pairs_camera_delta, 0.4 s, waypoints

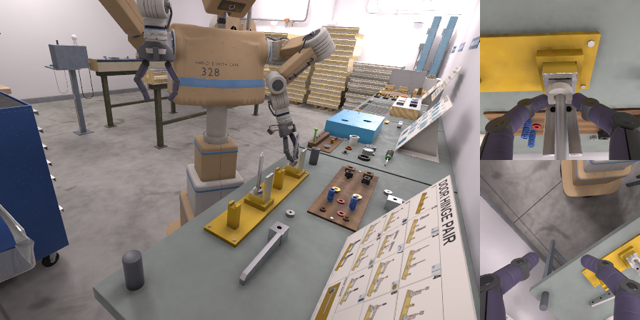R -240 -190 754, -8 90 42, 96 -4 26, 50, tips 0 -33 146, 0 33 147. L 218 -10 1031, 28 94 18, 56 -31 77, 24, tips 0 21 145, 0 -20 146. Base. Camera 1311, 8 -90 -42

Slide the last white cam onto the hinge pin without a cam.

R: position x=+0 y=+0 z=+0 grip=+1 thumb thumb_x=+0 thumb_y=-1 thumb_z=-1 index index_x=+0 index_y=+0 index_z=+0 | L: position x=+0 y=+2 z=+1 grip=-15 thumb thumb_x=+0 thumb_y=-7 thumb_z=-2 index index_x=+0 index_y=+9 index_z=-3 | base forward=+0 left=+0 turn_left=+0.0
